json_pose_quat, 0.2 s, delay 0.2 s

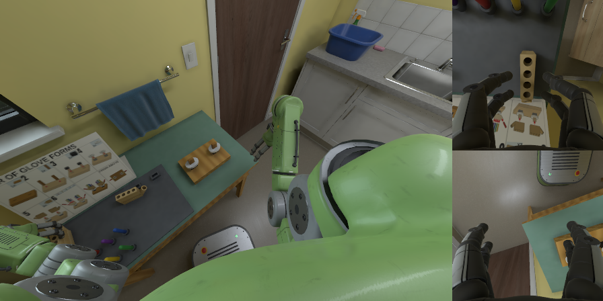R 381 -341 219, 0 0 -100, 0 100 0, 126, tips 18 -74 147, 18 74 147, -18 74 147, -18 -74 147. L 379 625 100, 0 0 -100, -37 93 0, 49, tips 19 32 146, 18 -33 146, -18 -32 146, -18 32 146. Base. Camera 98 -24 803, 51 -20 -84, -36 -93 0
{"right": {"position": [0.381, -0.341, 0.219], "rotation": [0.001, 0.000, -1.000, 0.000], "gripper": 0.126, "thumb": [0.018, -0.074, 0.147], "index": [0.018, 0.074, 0.147], "middle": [-0.018, 0.074, 0.147], "ring": [-0.018, -0.074, 0.147]}, "left": {"position": [0.379, 0.625, 0.100], "rotation": [0.001, 0.189, -0.982, 0.000], "gripper": 0.049, "thumb": [0.019, 0.032, 0.146], "index": [0.018, -0.033, 0.146], "middle": [-0.018, -0.032, 0.146], "ring": [-0.018, 0.032, 0.146]}, "base": [0.000, 0.000, 0.000]}

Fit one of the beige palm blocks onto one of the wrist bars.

{"left": {"position": [0.378, 0.624, 0.075], "gripper": 0.028, "thumb": [0.019, 0.025, 0.145], "index": [0.018, -0.023, 0.145], "middle": [-0.018, -0.022, 0.145], "ring": [-0.018, 0.022, 0.145]}}
